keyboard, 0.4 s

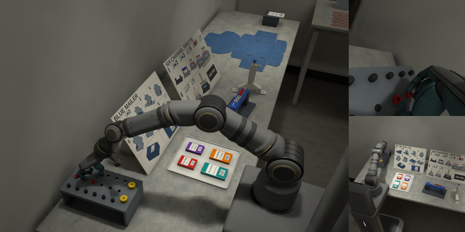R -272 884 740, 0 100 0, -98 0 -22, 12, tips 15 22 90, 14 57 91, 5 36 62. Base. Camera 991, 1 63 78, 100 -2 0

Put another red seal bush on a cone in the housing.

> d1 f14 s2
